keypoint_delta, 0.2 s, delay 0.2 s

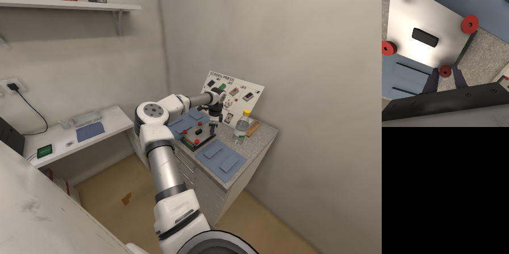R 125 495 562, 0 100 1, 18 -1 98, 32. Base. Camera 556, 0 64 77, 100 0 0

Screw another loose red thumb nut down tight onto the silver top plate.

R500500500515499516485500485 B500500500
